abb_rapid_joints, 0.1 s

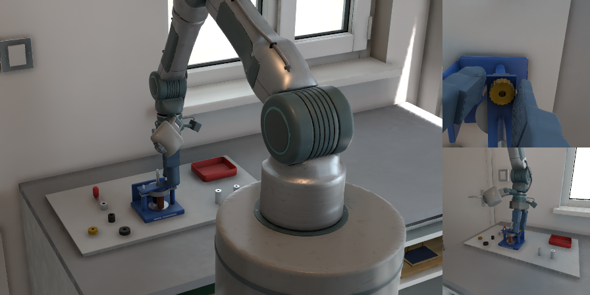R joints 0 59 90 2 39 -78, 596 4 106, -13 2 -99, -96 24 13, 32. Torso joints 370. Base. Camera -915 680 977, 80 -43 -43, -47 -88 1
MoveAbsJ [0.2,58.6,90.2,1.9,38.6,-78.1], vmax, fine, tool0;
g_MoveTo 32.1;
Set_torso [370.3];
Set_base [0.0,0.0,0.0];

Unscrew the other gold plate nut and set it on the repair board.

MoveAbsJ [1.3,58.3,91.1,8.7,36.7,-54.9], vmax, fine, tool0;
Set_base [0.2,0.1,0.0];
